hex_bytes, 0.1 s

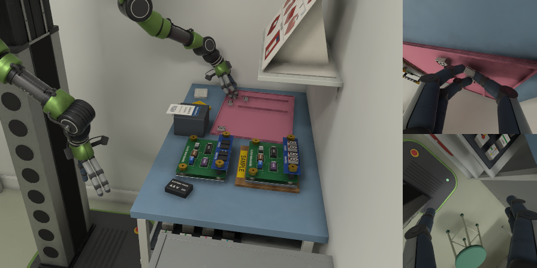R -315 721 918, 23 96 -17, 60 -28 -75, 126, tips 0 -75 146, 12 74 147, -12 74 147. L 149 676 1487, 44 74 -50, 45 29 84, 5, tips 0 13 145, 12 -16 146, -12 -2 144. Base. Camera 1503, 1 51 86, 100 -2 0

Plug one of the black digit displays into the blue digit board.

800800800800800800000800800800800800800800800800800800800800800800FFF800800800800800800800800800800800800
